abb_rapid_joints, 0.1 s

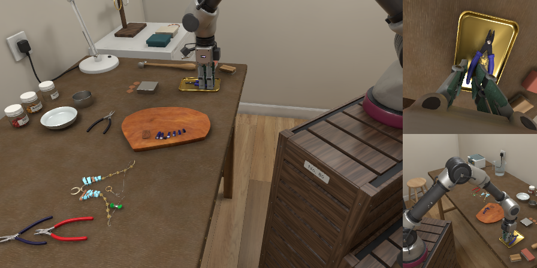R joints -36 43 96 0 41 -9, 780 217 22, -1 0 -100, 71 -71 0, 20. Camera -24 717 520, 68 -39 -61, -53 -85 -4
MoveAbsJ [-36.3,43.5,96.2,0.2,40.6,-8.9], vmax, fine, tool0;
g_MoveTo 19.7;

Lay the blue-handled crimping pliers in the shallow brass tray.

MoveAbsJ [-36.4,43.0,96.1,0.2,41.2,-8.8], vmax, fine, tool0;
g_MoveTo 25.4;
